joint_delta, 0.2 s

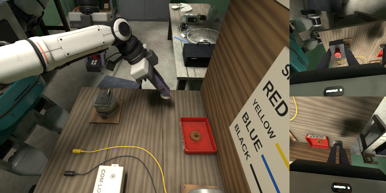R joints 106 -9 -109 55 -94 63 -119, 655 93 107, 56 8 -83, -14 99 0, 11. L joints -47 125 65 119 125 -70 -26, 381 145 160, 5 -36 -93, 99 13 0, 50. Torso joints 268. Base. Camera 664 -322 516, -14 67 -73, 98 19 -1

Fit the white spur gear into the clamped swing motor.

R560555516632506534564489 L500500500501499500501490
